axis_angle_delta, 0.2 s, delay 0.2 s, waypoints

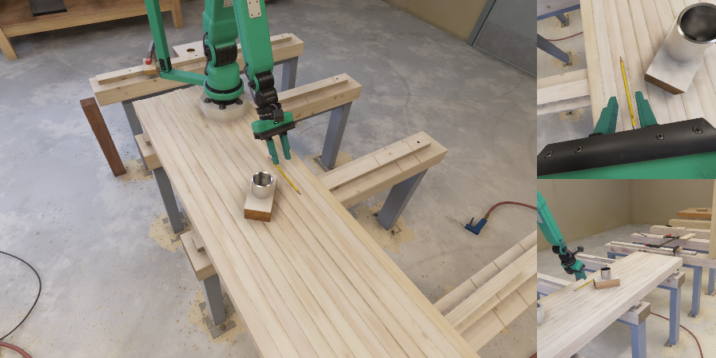R 253 267 685, 37 39 -84, 72 -69 0, 30. Camera 907 377 1333, -65 -14 -75, -26 97 4

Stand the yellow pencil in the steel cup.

position: 0.2 0.2 -0.5; rotation: 0.04 0.81 0.59 0.1
